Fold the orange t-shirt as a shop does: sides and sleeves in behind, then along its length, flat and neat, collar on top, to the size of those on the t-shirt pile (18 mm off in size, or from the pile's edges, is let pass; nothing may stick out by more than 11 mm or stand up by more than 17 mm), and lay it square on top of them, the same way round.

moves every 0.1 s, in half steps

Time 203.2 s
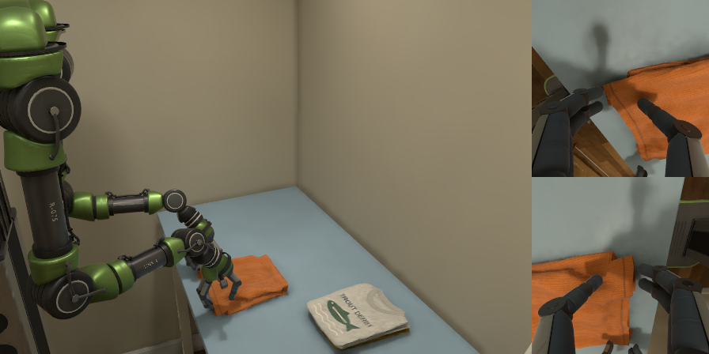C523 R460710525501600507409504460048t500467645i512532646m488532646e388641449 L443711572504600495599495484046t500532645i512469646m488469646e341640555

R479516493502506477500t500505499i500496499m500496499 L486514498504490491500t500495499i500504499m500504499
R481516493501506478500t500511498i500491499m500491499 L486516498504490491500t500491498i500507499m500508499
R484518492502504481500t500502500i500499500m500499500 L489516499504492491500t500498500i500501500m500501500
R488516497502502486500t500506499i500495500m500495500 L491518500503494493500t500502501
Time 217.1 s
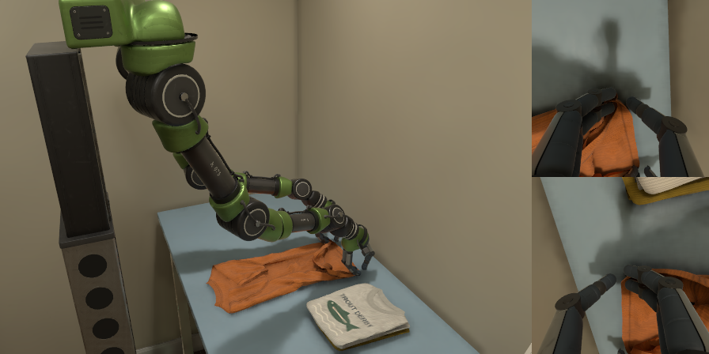C523 R569714566520598508408522466012t500485645i512514647m488514647e480631503 L552714611522597504598478500015t500517646i512485647m488484646e444634588

R506496501502500496500t500495500i500506500m500505500 L507498499502500496500t500503500i500496500m500494500
R505496503502500496500i500504500 L507496499502500496500t500503500i500496500m500494500
R504494502t500495500i500505500m500505500 L504494500t500504500i500496500m500493500
R502492501i500504500m500504500 L503492499i500496500m500493500
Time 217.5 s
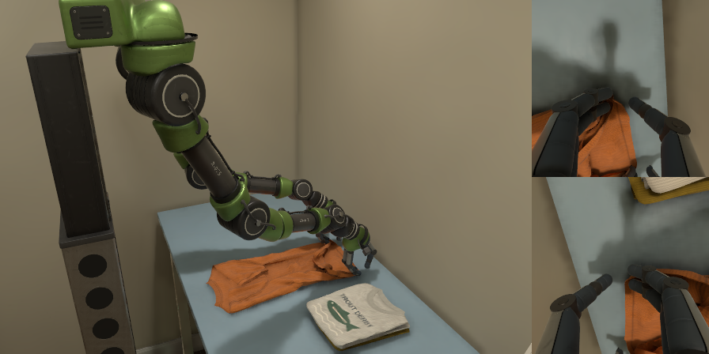C523 R570714566522597508409523466023t500479645i512519647m488519646e481631503 L553714611523597505597477500025t500521646i512480647m488478646e444634588

R501486498501500498500t500495500i500505500m500505500 L500484500t500504500i500495500m500493500
R499476497t500496500i500504500m500504500 L497476501t500504500
R497466497t500495500i500505500m500505500 L496464500t500505500i500495500m500498500
R497454497i500504500m500504500 L493456501t500504500
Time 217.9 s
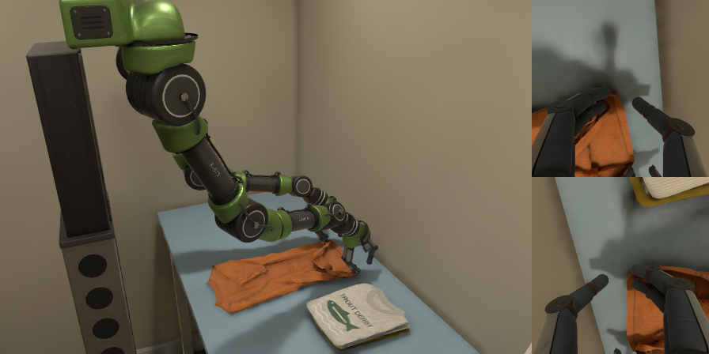C523 R570710566522597509409524467033t500474645i512524647m488524647e479631502 L553710612524597505597476500035t500526646i512475647m488473646e443634588

R495450496t500496500i500505500m500505500 L496452500t500504500i500496500m500499500
R494450493t500496500i500504500m500504500 L493450501t500504500i500496500m500498500
R489452490499500502500t500496500i500505500m500505500 L489452499t500504500i500496500m500497500
R483454490498500504500t500496500 L481454498499500502500m500497500
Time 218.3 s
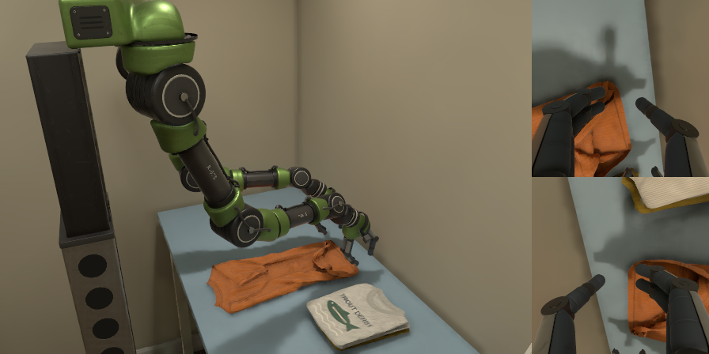C523 R569702565522597508409524467043t500469645i512530647m488530647e477633500 L552702612524597505597476500043t500531646i512471647m488471646e440636587

R471454487497500505500t500496500i500504500m500504500 L474454495500500504500t500504500i500496500m500496500
R462454482497500505500t500496500i500504500m500504500 L465454490499500506500
R451452477497500507500i500504500m500504500 L456452486498500508500t500504500i500496500m500496500
R442452473496500509500t500496500i500504500m500504500 L450450484498500510500i500497500
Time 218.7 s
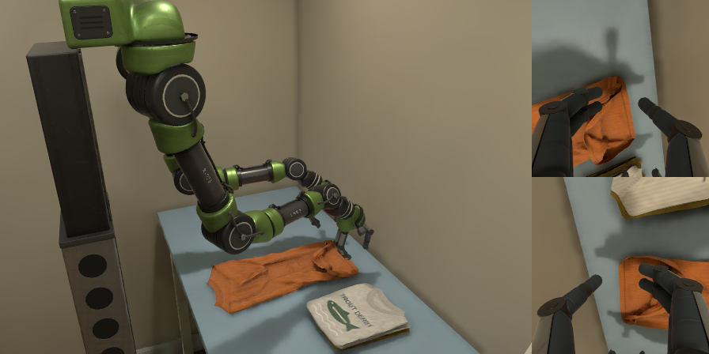C523 R563694562519598507408520466051t500465645i512534647m488534647e472636496 L546694611520598504598480500050t500534646i512467647m488467646e435637586

R434452472495500511500 L445452481499500513500t500504500i500496500m500496500
R428452469496500514500t500496500i500503500m500503500 L440452481498500514500i500496500m500496500
R428454469496500514500 L439454480498500514500t500503500
R432458471497500512500i500502500m500502500 L440458481499500513500
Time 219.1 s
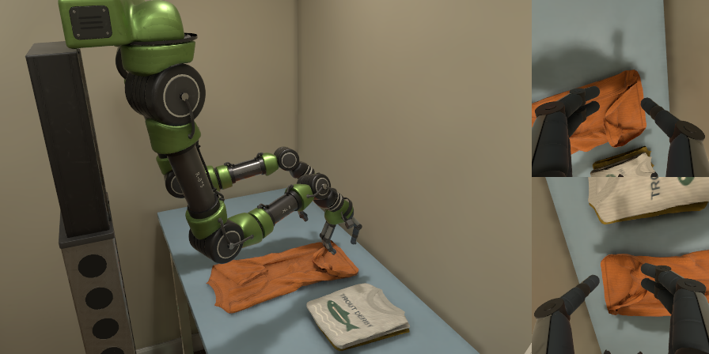C523 R551686557512599505407513466058t500461645i512537647m488537647e465638491 L536686608513599503599487500058t500538646i512463647m488463646e429639584

R446468475496500509500 L452468484499500511500
R460478482497500507500 L466478489498500508500i500499500m500499500
R478486490i500501500m500501500
L493494497
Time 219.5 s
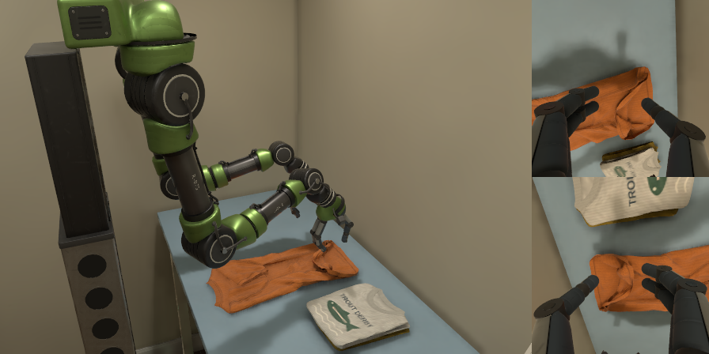C523 R544682554508600503406509466059t500461645i512537647m488537646e461639488 L531683606509600503600491500059t500538646i512463647m488462646e425640583

hold
L498498499
hold
hold
R498500499500502500500 L500500500i500501500m500501500
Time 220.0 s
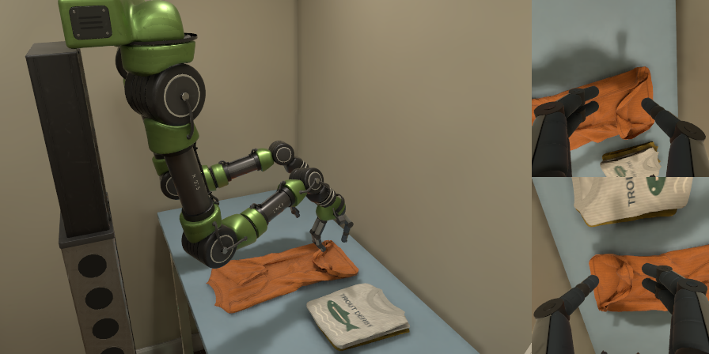C523 R544682554508600503406508466059t500461645i512538647m488538646e461639488 L531682606508600502600492500059t500538646i512462647m488462646e425640583

R500502500500506500500t500501500i500499500m500499500 L502502501t500498500i500503500m500503500
R502506501502512501500 L506506501t500495499i500504499
R502510501503520499500 L508510502t500497500i500503500m500503500
R504514502503528499500t500504500i500497500m500497500 L513516501t500495499i500504500m500504500
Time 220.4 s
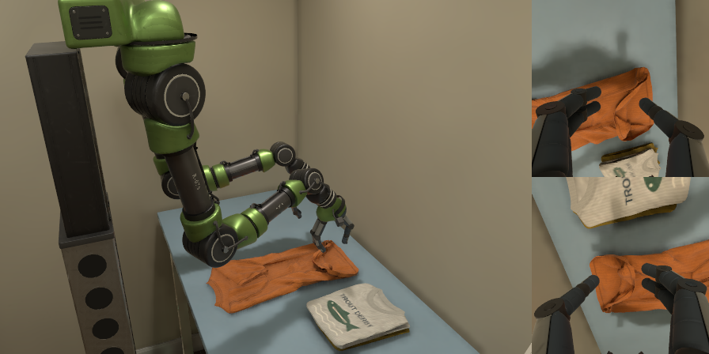C523 R545684555508600503404508473058t500462645i512537647m488537647e461639488 L532684606508600502600492500052t500535645i512466646m488465646e426639583

R504516502504534500500t500502500i500498500m500498500 L514522502t500488498i500510499m500510499
R505520503504538500500t500504500i500496500m500496500 L518526504t500495500i500505500m500505500
R505522503504542500500t500501500i500499500m500499500 L518530504499500502500t500496500i500505500m500505500
R505522503504544500500t500504500i500497500m500497500 L520532505t500498501i500504500m500504500
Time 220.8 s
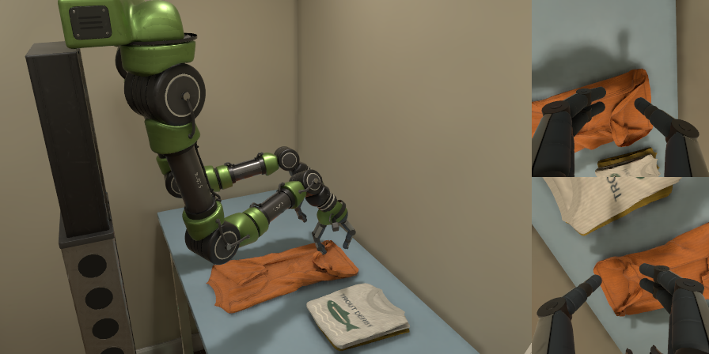C523 R546687555509600504400509496052t500465645i512534647m488534647e463639490 L535689607508600502600492500039t500528645i512472646m488472646e429639584

R505522503504544500500t500501500i500499500m500499500 L520534505t500495499
R507522503504544500500 L520534505498500499500t500486496i500510498m500510498
R507522503504544500500t500501500i500499500 L518534504t500496500i500504500m500504500
R505522503504544500500m500499500 L518532504t500498502i500504501m500503501
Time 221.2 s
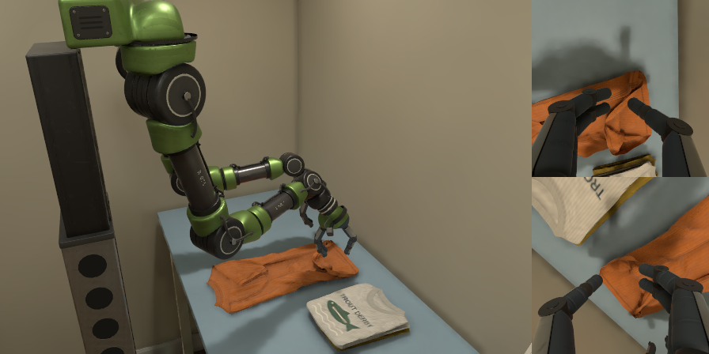C523 R547692556509599504403508522050t500467645i512533647m488533647e465638494 L539695608507600501600493500023t500519644i512479646m488479646e433638585

R505522503504544500500t500501500 L516534503t500501502i500502501m500502501
R505522503504546500500t500504499i500497499m500497499 L514534502t500498501i500504500m500504500
R505522503506546501500t500502500i500497500m500497500 L514534502500500500500t500496500i500505500m500505500
R505522503506544501500t500505499i500496499m500496499 L513534501t500496500i500505500m500504500
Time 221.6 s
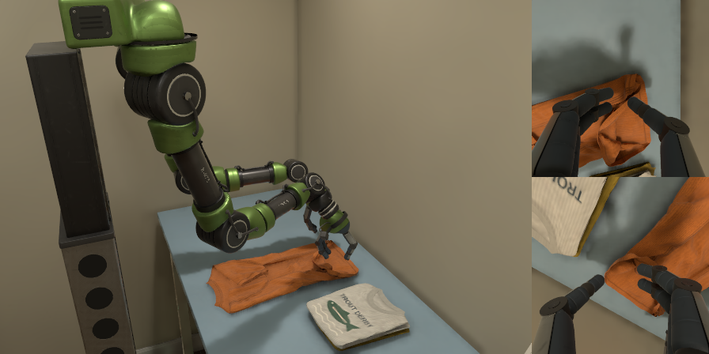C523 R548696557510599505412507547044t500469645i512531646m488531646e468636498 L542701609507600501600493500018t500518645i512483646m488482646e436637586

R505524503504544500500t500501500i500498500m500498500 L513534501t500496500i500504500m500504500
R505522503504544500500t500504500i500497500m500497500 L511534501498500499500t500496500i500504500m500504500
R506522501504544500500t500500501 L508534502t500495498i500504499m500504499
R505522503504544500500t500503500i500497500m500498500 L505534503t500498500i500502500m500502500
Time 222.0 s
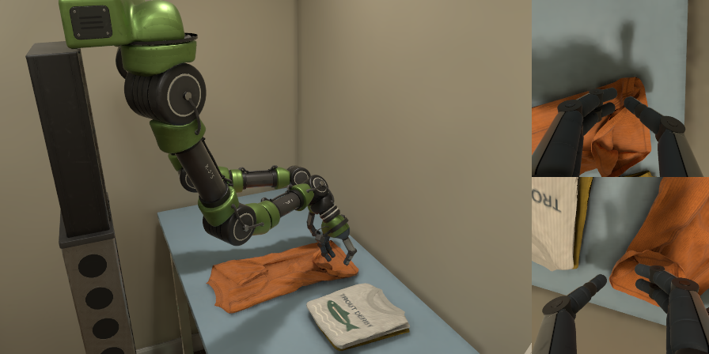C523 R550700557512599505427505568039t500472645i512528646m488528646e472634502 L544707609507600500600493500009t500513644i512488646m488486646e439636587

R505522503504544500500t500500501i500499500 L505532503t500497499i500503499m500502499
R505520503504542500500t500503499i500498500m500499500 L504528500t500492497i500507498m500506498
R505520503506540501500t500500501i500501500m500501500 L503526499t500500501i500501500m500501500
R504518500504536500500t500499500i500499500m500499500 L501522498t500495498i500504499m500505499
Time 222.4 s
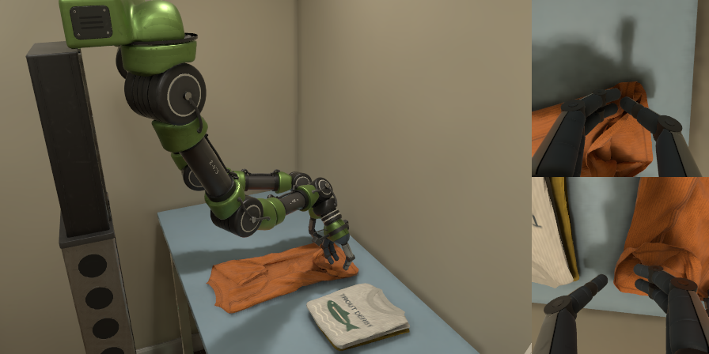C523 R551704558513599505446503584037t500473645i512527646m488528646e477631507 L545712609507600500600493501002t500509644i512491645m488490645e442635587

R504514500504530502500t500499500 L501516498t500504503i500497502m500499502
R502510501502520501500 L498510499t500499500i500501500m500501500
R500504500502512501500 L498506499t500504502i500497501m500498501
R498502499
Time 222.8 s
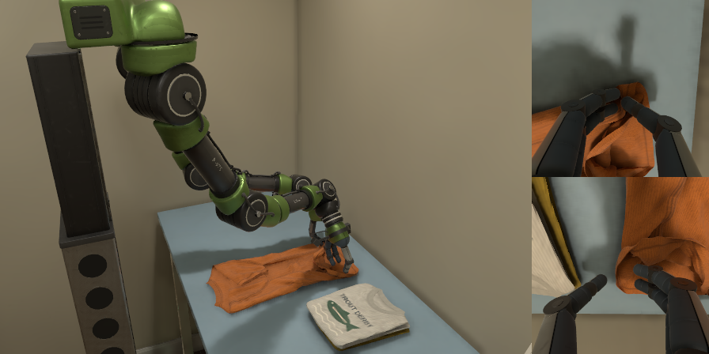C523 R552706558513599505457502590037t500473645i512526646m488527646e480629510 L545715609507600500600493500003t500510645i512490646m488490646e443635588

hold
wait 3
R501504498
R501512498500502500500 L499500497
R502520496
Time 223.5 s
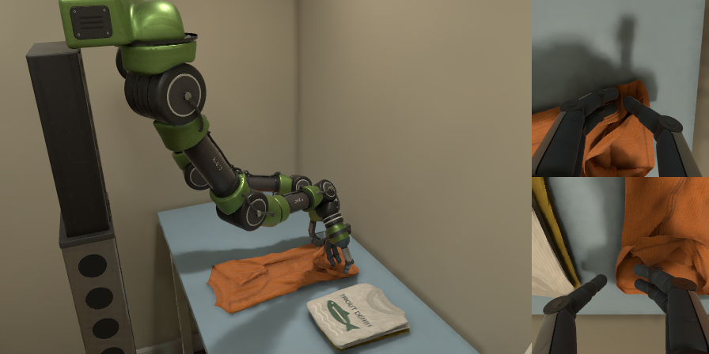C523 R552706558513599505457501590037t500473645i512526646m488527646e480628510 L545715609507600500600493500006t500512645i512489646m488489646e443635588

R503528495 L499502497
R503532495 L498502499
R503534495
R502528496 L498500499
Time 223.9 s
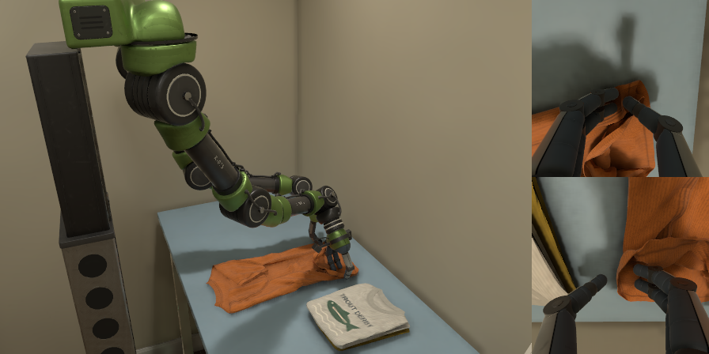C523 R553712558513599504458502591037t500473645i512526646m488527646e482627512 L545715609507600500600493500006t500512645i512489646m488489646e443634588

R502522496
hold
hold
hold
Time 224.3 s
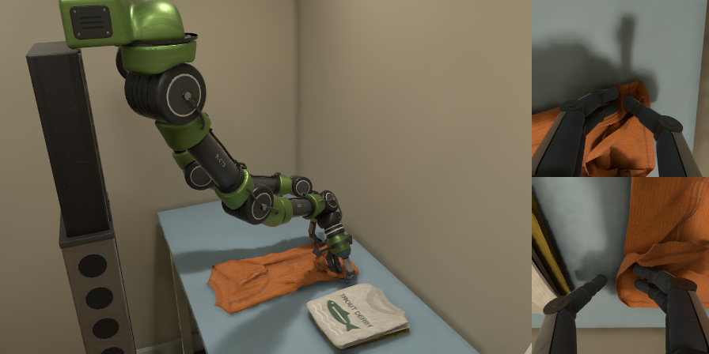C523 R553715557513599504458501591037t500473645i512526646m488527646e483626513 L545715609507600500600493501006t500512645i512489646m488489646e443634588

Rt500503500i500497500m500497500 Lm500499501
Ri500498500m500498500
Rt500511497i500492498m500493498
Rt500502500i500499500m500499500
Rt500507498i500494499m500494499
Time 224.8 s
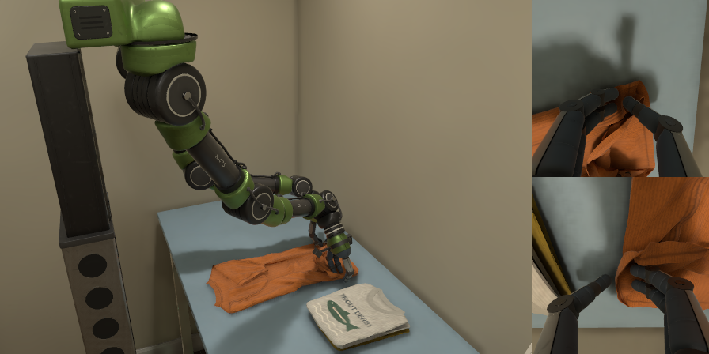C523 R553715557513599505458501591025t500480644i512521645m488522645e483626513 L545715609507600500600493500006t500512645i512489646m488489647e443634588

R499498497t500498501i500500501m500500501
Rt500502500i500498500m500499500
Rt500509498i500494499m500494499
Rt500500501i500499500m500500501
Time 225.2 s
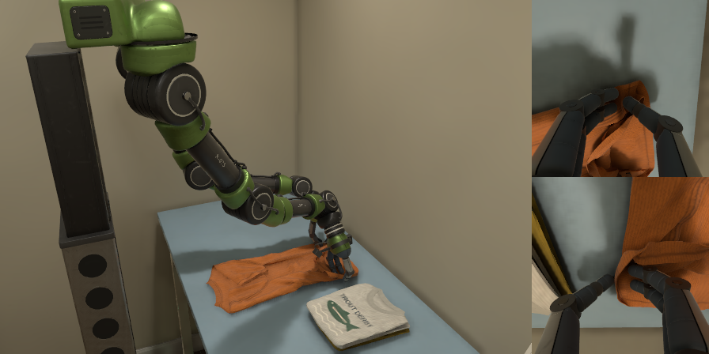C523 R553715557513599505458501591017t500484643i512518645m488519645e483626513 L545715609507600500600493501006t500512645i512489646m488489647e443634588

Rt500507498i500493499m500493499
R499500497t500497502i500501501m500502501
Rt500505499i500496499m500496499
R499498497t500509497i500493498m500493498
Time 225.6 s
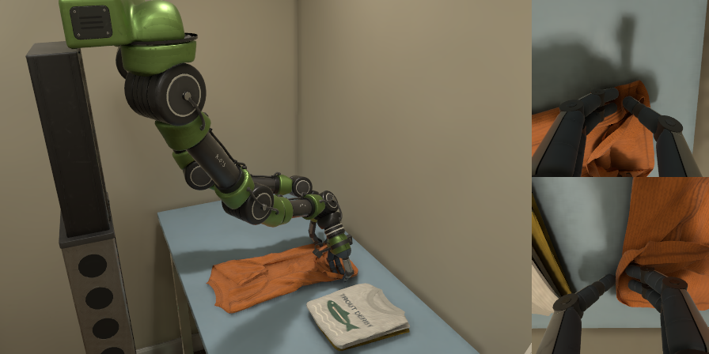C523 R553715557513599504458501591013t500486644i512515645m488517645e483626513 L545715609507600500600493500006t500512645i512489646m488489647e443634588

Rt500515493i500488496m500488496
Rt500515493i500488496m500487496
R497498497t500514493i500488495m500488495
Rt500513494i500488495m500489496
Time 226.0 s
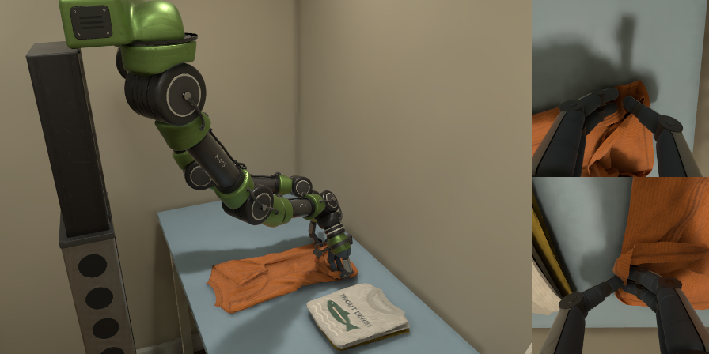C523 R553715557513599505458501591000t500496640i512508643m488509643e483626513 L545715609507600500600493501006t500512645i512489646m488489647e443634588

Rt500514493i500487495m500487495
R499498497t500514492i500486494
Rt500515492i500485494m500486494
hold
R499500497m500486494
Rt500516491i500485493 Lm500498500
R499498497m500485493
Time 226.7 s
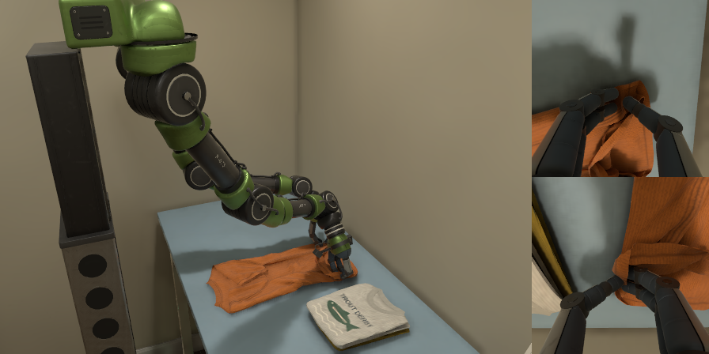C523 R553715557513599505458501591000t500496641i512507644m488508644e483626513 L545715609507600500600493500006t500512645i512489646m488489646e443634588

Rt500517491
R499498497 Lm500499501
hold
Rt500517490i500484492
Rm500484493
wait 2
R501494498501500498500
R503488497
R507480494503498495500
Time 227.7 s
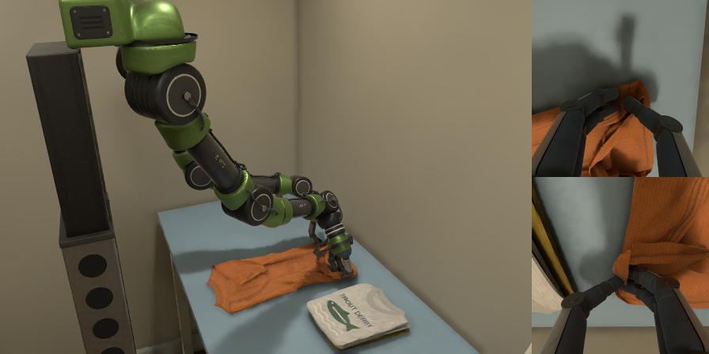C523 R554714557514599505458502591000t500497641i512507644m488508644e483626512 L545715609507600500600493501006t500512645i512489646m488489647e443634588

R512472492503498493500
R520466490505498489500 Lm500499500
R527460490504496486500
R532462488505496485500
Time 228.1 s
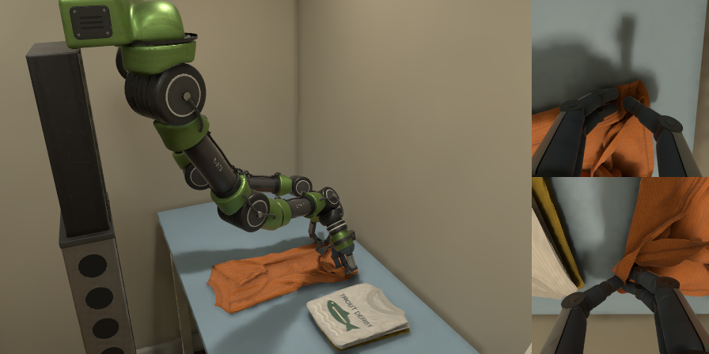C523 R557709555519598507457502590000t500497641i512507644m488508644e481629508 L545715609507600500600493500006t500512645i512489646m488489647e443634588

R534464489506496483500
R537472486506496483500
R541476488506494483500
R543482487504494482500
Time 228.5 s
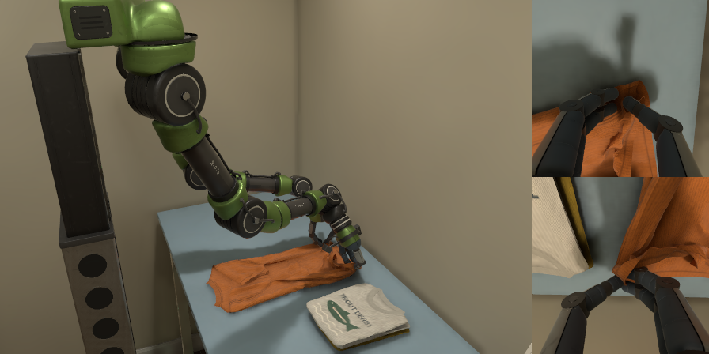C523 R563704554527596510455503589000t500497641i512507644m488508644e479631505 L545715609507600500600493500006t500512645i512489646m488489646e443634588

R543486487503494484500i500483492
R541488488503494484500
R535492490504496486500
R526494492502496490500
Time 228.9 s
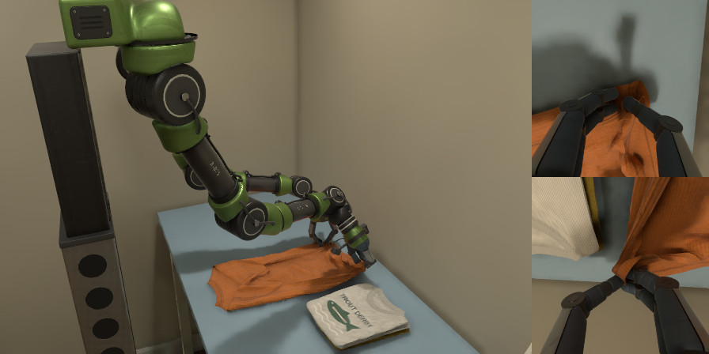C523 R571702552536592513452506587000t500497641i512507644m488508644e479631504 L545715609507600500600493500006t500512645i512489646m488489646e443634588

R518496495501498494500
hold
hold
hold
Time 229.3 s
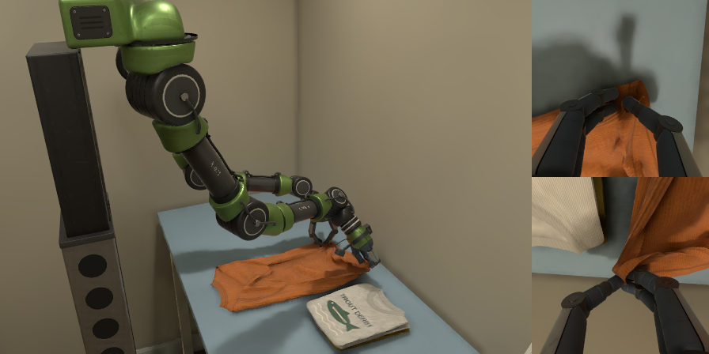C523 R573702551538591514451507587000t500497641i512507644m488508644e480631504 L545715609507600500600493500006t500512645i512489646m488489646e443634588

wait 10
Lm500500501
hold
hold
hold
Lm500499500
hold
hold
hold
hold
hold
hold
Lm500499500
hold
hold
hold
hold
hold
hold
hold
hold
hold
R502500496 L498500499
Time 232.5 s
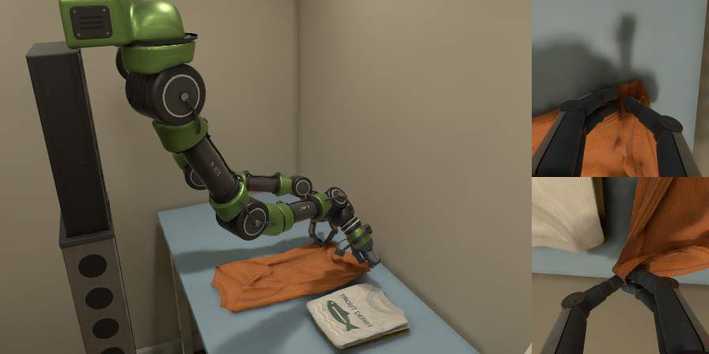C523 R573702551538591514451507587000t500497641i512507644m488507644e480631504 L545715609507600500600493500006t500512645i512489646m488489646e443634588

R503500495500498500500
R509502491
R512504488498496499500
R517504483498494499500
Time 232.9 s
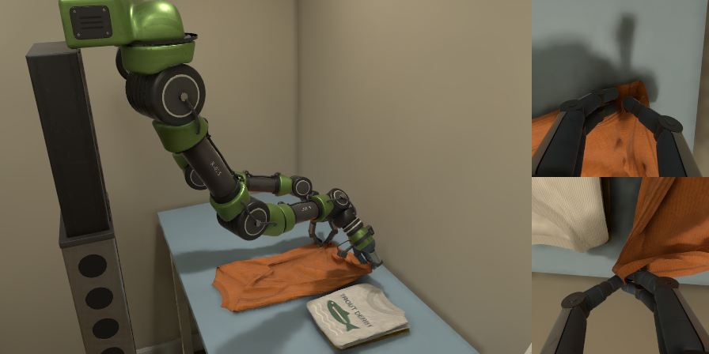C523 R575703550538591514450508586000t500497641i512507644m488508644e481631503 L545715609507600500600493501006t500512645i512489646m488489646e443634588

R517504483498494499500
R517504483498494499500
R514504484498494499500
R513502486
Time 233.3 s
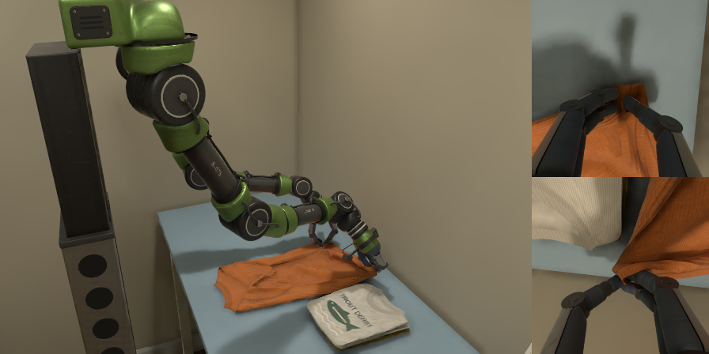C523 R578704547538591514447509584000t500497641i512507644m488508644e482630503 L545715609507600500600493501006t500512645i512489646m488489646e443634588

Lm500498501
R505500494
hold
R499498497
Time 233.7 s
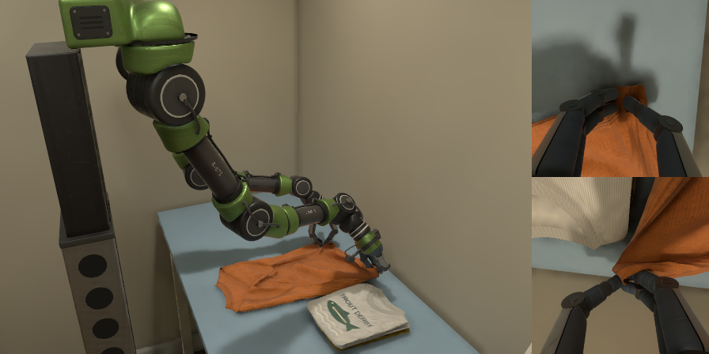C523 R579704546538591514446509584000t500497641i512507644m488508644e482630502 L545715609507600500600493501006t500512645i512489646m488489647e443634588

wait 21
R498498499501500498500
R497496503503502499500
R495492506505504498500
R492488512507508499500
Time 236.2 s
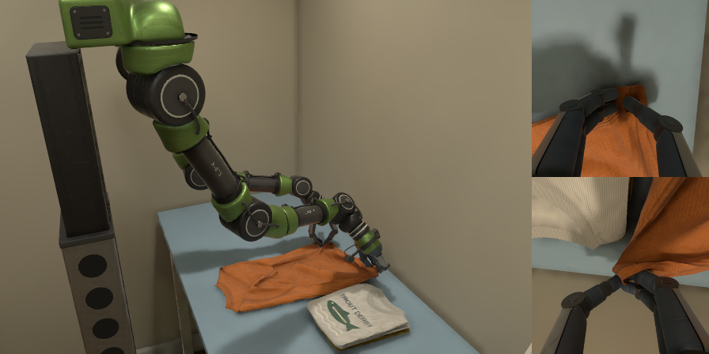C523 R579703547539591515447508585000t500497641i512507644m488508644e482631502 L545715609507600500600493501006t500512645i512489646m488489647e443634588

R490486517511512501500 L498498499502502501500
R487482523515516500500
R486482526518520499500 L498496499
R484482530520524500500 L498496499
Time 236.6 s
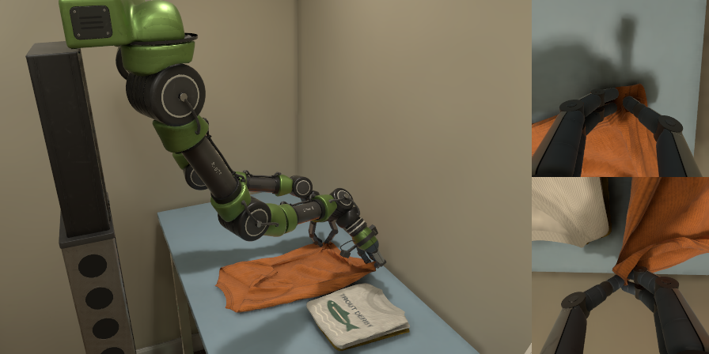C523 R577701551540590519454502589000t500497641i512507644m488507644e481631503 L545715609507600501600493500006t500512645i512489646m488489647e443634588

R483484532520526500500 L498492499m500499501
R481484535521528503500 L497490501
R480486535522530504500 L495482502498500499500
R481488537524532505500 L493476506496502498500t500501500i500499500m500500499
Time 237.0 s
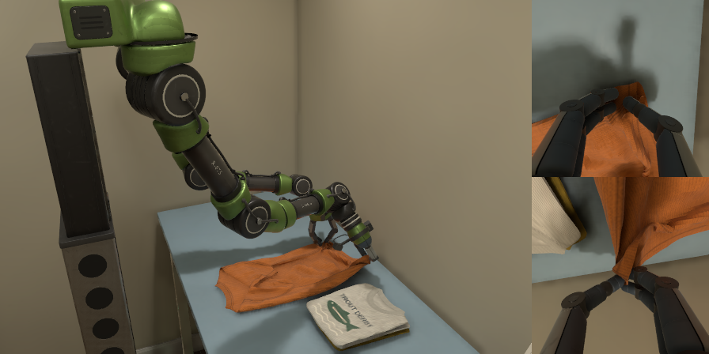C523 R574699557543587523470490595000t500497641i512507644m488507644e481630505 L544714610507600501600493500007t500512645i512489646m488488648e443635588

R481490537524534505500 L490468507495502496500
R480490539524536505500 L490462508494504495500t500502500i500498500m500499499
R480494539524536505500 L487462509494504495500m500499500
R479498541524536505500 L486462511494504495500m500498500
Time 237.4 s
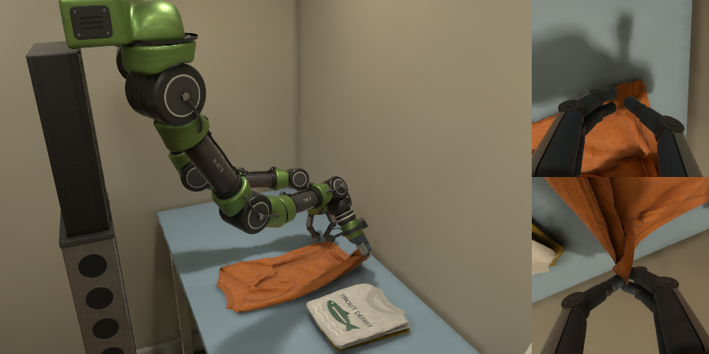C523 R571697563546585526490476597000t500497641i512507644m488507644e482629508 L543708611509600497600491498009t500514646i512487646m488487646e439636588

R478504543526536505500t500517490 L486466511494504495500t500501500i500499500m500499500
R477512545526538505500 L484470510494506495500t500501500i500498500m500498500
R478518543528538506500 L483474512495506496500t500501500m500499500
R478522543525536507500t500517490 L483474512495506496500t500502500i500498500m500498500
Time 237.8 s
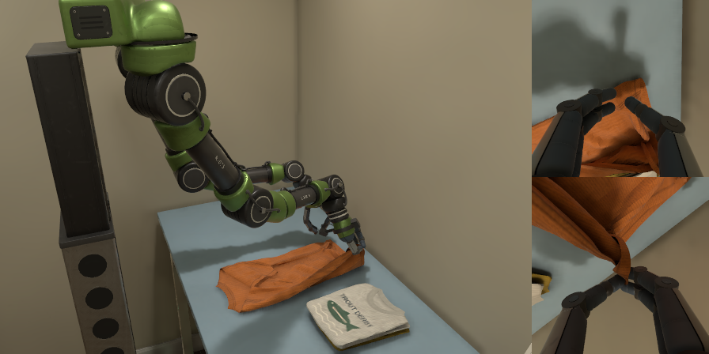C523 R568699571550582528512462592000t500497641i512507644m488506644e483626512 L541703613512599493599488495012t500515646i512486646m488486647e436637588

R479526541525534507500 L483474514495506496500
R481528537523532506500 L483476514493508497500t500502500i500498500m500498500
R481530535523532506500m500485492 L482476516494510495500
R483534532522530506500 L479478517495510496500t500502500i500498500m500498500
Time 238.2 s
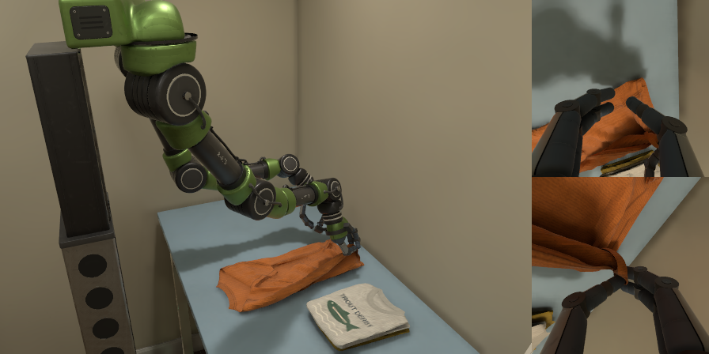C523 R565704578553580529531450581000t500498641i512507644m488507644e485623516 L538699616514598489599485492016t500517646i512484646m488484647e434637589

R484536530520528505500 L479478517495510496500
R486538525518524504500 L480482515495508496500
R488532521514520502500 L483484514495508496500t500501500i500499500m500499500
R490528513512516503500 L486488511
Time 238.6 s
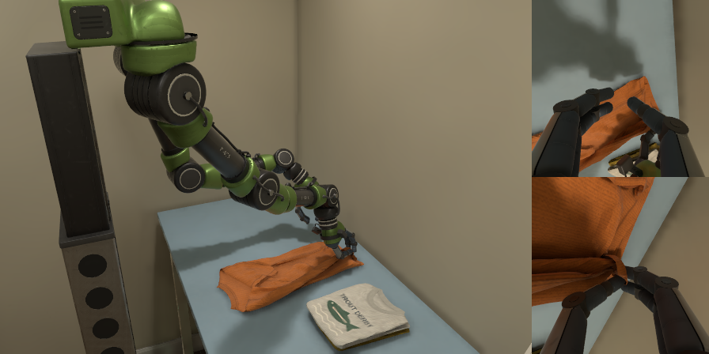C523 R563710583556578529543443570000t500498641i512507645m488507644e488619521 L535696619516598486597482487019t500518646i512483646m488483647e431638590

R491518509508510502500 L490492507498504499500
R494512504505506503500 L492494503
L496496500498502499500
R498500499502502501500
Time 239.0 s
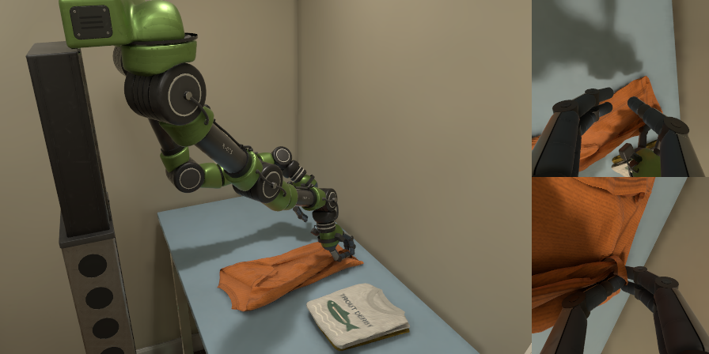C523 R562713585556577529547441565000t500498641i512507645m488507644e490616523 L534695620516597484597481485020t500519646i512482646m488482647e431638590

R499498497
hold
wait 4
R498496495 L499498497
hold
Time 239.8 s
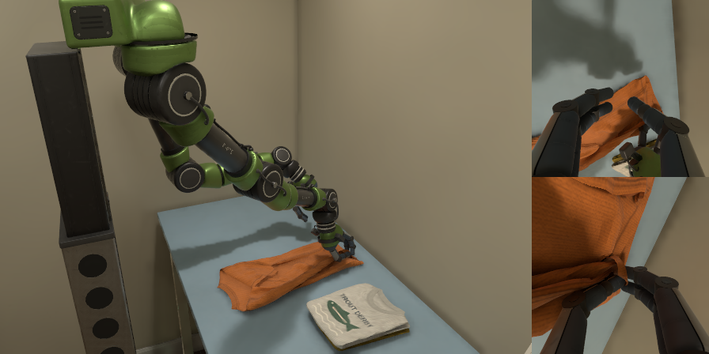C523 R562713585556577529548441565000t500498641i512507645m488507644e490616524 L534695620517597484597481485020t500519646i512482646m488482647e431638590

hold
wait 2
R500496500t500515492i500486493m500487494
R501494503t500504498i500494497m500495497
R501490503t500490503i500506501m500506501
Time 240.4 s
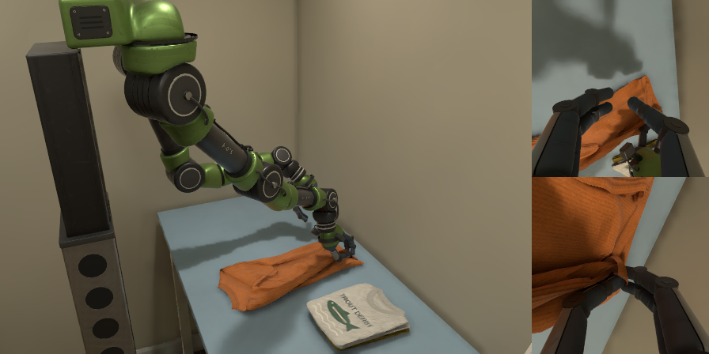C523 R563713585556577529548441565000t500498641i512507645m488507644e490616524 L534695620517597484597481485020t500519646i512482646m488482647e431638590

R499490502t500486505i500508502m500508502
R497490501t500479505i500515502m500514502
R497492501t500489503i500508502m500508502
R496492500t500492501i500508501m500508501
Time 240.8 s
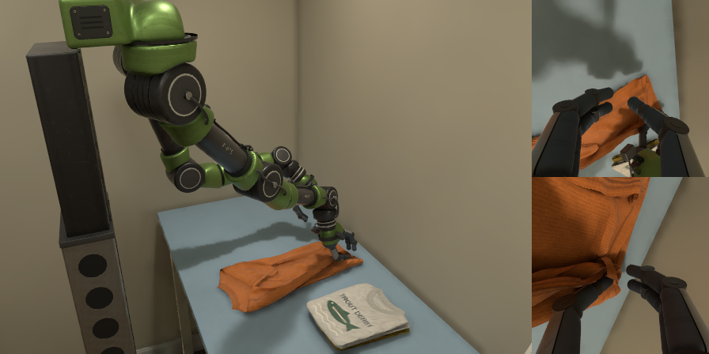C523 R563712586556577529548440565021t500480646i512518647m488518647e490616524 L534695620517597484597481485020t500519646i512482646m488482647e431638590

R496492500t500497500i500504500m500504500
R496492498498498499500 L499496497
R497490497496496498500t500498500i500502500m500502500 L497494497502500501500t500501500i500499500m500499500
R498486495494492499500 L498492495
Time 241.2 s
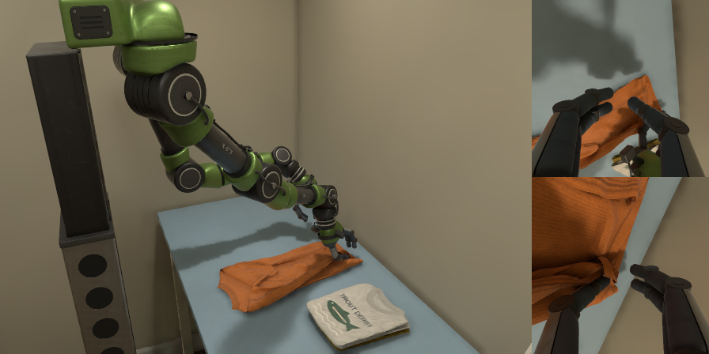C523 R563711586556577529547441566028t500477646i512522647m488522647e489617523 L534695620517597484597481485020t500519646i512482646m488482647e431638590

R496480494491488500500t500498500i500502500m500502500 L498490495t500502500i500498500m500498500
R497474492487482500500 L497484492502500501500
R494470489482478501500t500498500i500502500m500502500 L495482491t500503500i500497500m500497500
R495466487480476500500 L493480490503498503500
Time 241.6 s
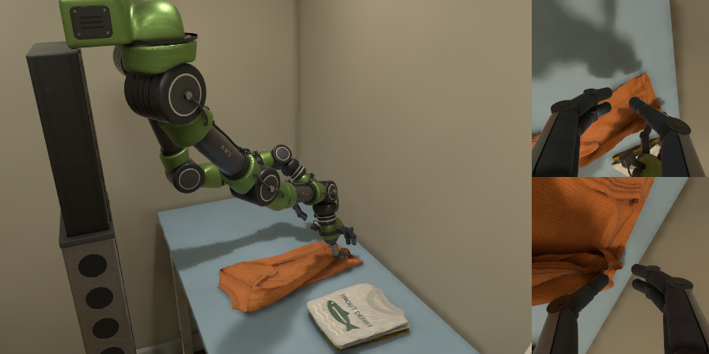C523 R562707585553579529541446574032t500475646i512524647m488524647e488618522 L533693619516598485597482485024t500521646i512480647m488480647e430638590

R493466486480474500500t500498500i500502500m500502500 L493478490t500503500i500497500m500497500
R492466483480474500500 L492478488503498503500
R491466481479472502500t500498500i500503500m500502500 L492478488t500502500i500497500m500497500
R490464480479472502500i500502500 L491478485501498503500i500498500m500498500
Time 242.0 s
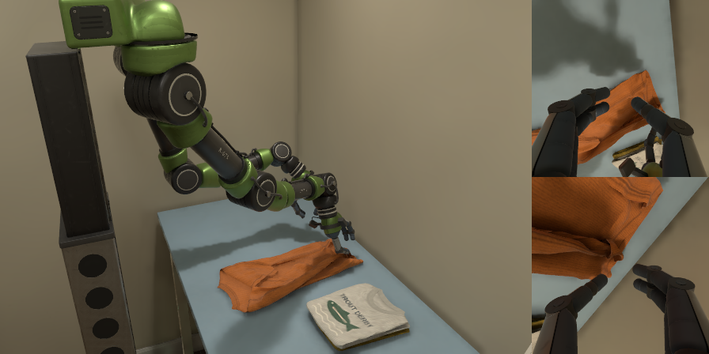C523 R561702583549583527528456585035t500473646i512526647m488526647e485621520 L532690618515598487598484486030t500524646i512477647m488477647e429638589

R489464477479470502500t500498500i500502500m500502500 L491478487503498503500t500502500i500497500m500497500
R486464474479468502500m500502500 L490480484t500502500i500498500m500498500
R480462471478466501500t500497500i500502500m500503500 L488480483t500503500i500498500m500498500
R476462467478466501500 L488480483501498503500
